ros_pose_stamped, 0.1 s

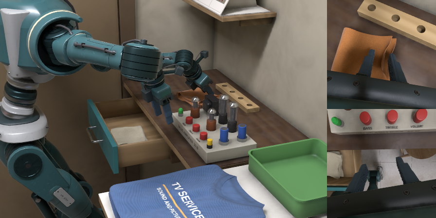R 342 -260 906, 26 3 -97, 7 -100 -1, 60. L 650 -17 843, 62 21 -76, 16 -98 -13, 30. Base. Camera -286 -1537 1567, 40 82 -41, 90 -44 -1
right_pose: {position: {x: 0.3416, y: -0.2598, z: 0.9056}, orientation: {x: -0.991, y: -0.037, z: -0.130, w: 0.008}}
right_gripper: {position: 0.0604}
left_pose: {position: {x: 0.6504, y: -0.0170, z: 0.8431}, orientation: {x: -0.937, y: -0.055, z: -0.334, w: 0.090}}
left_gripper: {position: 0.0297}
base: {forward: 0.0000, left: 0.0000, turn_left: 0.000}

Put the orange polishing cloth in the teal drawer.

left_pose: {position: {x: 0.6501, y: -0.0164, z: 0.8461}, orientation: {x: -0.936, y: -0.056, z: -0.335, w: 0.086}}
left_gripper: {position: 0.0327}
base: {forward: 0.0000, left: -0.0001, turn_left: 0.000}
